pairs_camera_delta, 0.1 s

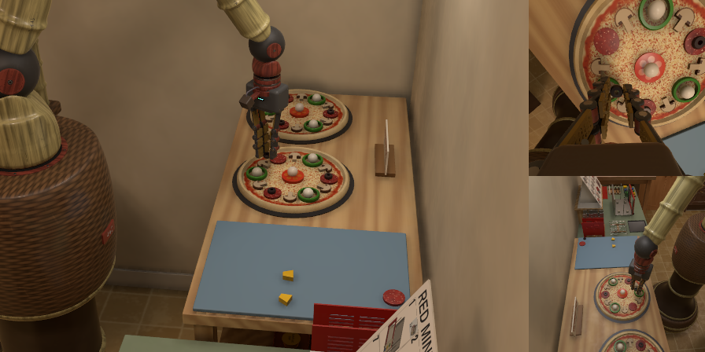R 8 -66 1812, 1 83 55, 83 30 -47, 19. Base. Camera 1042, 0 -83 -56

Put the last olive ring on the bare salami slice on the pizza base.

position x=+19 y=-20 z=+46 rotation rx=+0.5 ry=+4.5 rz=+3.1 grip=-1 | base forward=+0 left=+0 turn_left=+0.0
